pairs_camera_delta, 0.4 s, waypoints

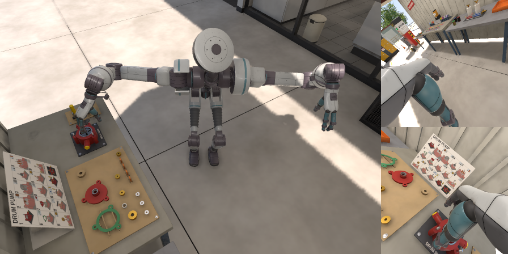R -579 -14 1414, 1 66 75, -68 56 -48, 68, tips 21 1 155, 28 119 156, 7 58 119. L 710 -47 1327, 0 66 75, -2 -75 66, 119, tips 21 14 152, 30 -130 154, 6 -130 154. Base. Camera 1230, 0 -66 -75

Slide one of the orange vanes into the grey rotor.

R: grip=+15 thumb thumb_x=+1 thumb_y=-15 thumb_z=-3 index index_x=-6 index_y=+10 index_z=-4 middle middle_x=+2 middle_y=-4 middle_z=-26 | base forward=+0 left=+0 turn_left=+0.0
